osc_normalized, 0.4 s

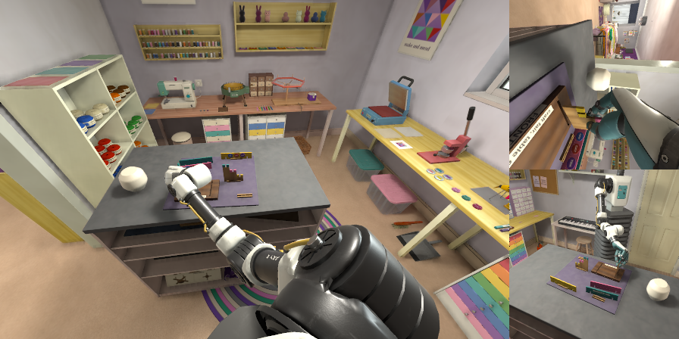R 664 -291 91, 59 -49 -64, 66 75 5, 0, tips 15 39 124, 25 52 126, 7 55 125, -10 42 56, -22 42 51. Base. Head -49 41. Camera 42 -54 655, 49 -57 -66, -76 -65 1

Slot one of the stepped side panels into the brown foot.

[-0.003, 0.001, -0.029, 0.023, -0.073, -0.056, 1.00, 0.000, 0.000, 0.000, 0.000, 0.000, 0.000, 0.000, 0.000, 0.000, 0.000, 0.000, 0.000, 0.000, 0.000, 0.000, 0.000, 0.000, 0.000, 0.000, 0.000]
